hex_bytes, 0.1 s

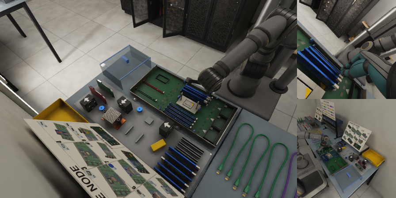R 241 620 468, 0 100 0, 64 0 77, 0, tips 11 35 104, 17 40 105, 4 40 104. Base. Camera 684, -4 81 58, 100 5 0

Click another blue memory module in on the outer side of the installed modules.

800800800800800800FE97F97D480C80A82980C7FD81E80C800800800
